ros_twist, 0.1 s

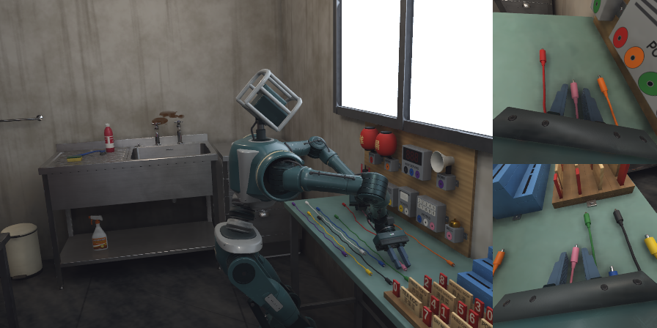R 427 -379 15, 7 -78 -63, -100 -9 0, 26. L 559 232 16, 30 70 -65, 92 -39 -1, 27. Base. Camera -355 -1704 717, 18 96 -22, 98 -19 -4

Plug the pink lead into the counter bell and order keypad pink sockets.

right_twist: {linear: {x: 0.000, y: 0.000, z: 0.000}, angular: {x: 0.02, y: -0.02, z: 0.00}}
right_gripper: {position: 0.027}
left_twist: {linear: {x: 0.000, y: 0.000, z: 0.000}, angular: {x: 0.00, y: 0.00, z: 0.00}}
left_gripper: {position: 0.027}
cmd_vel: {linear: {x: 0.000, y: 0.000}, angular: {z: 0.00}}
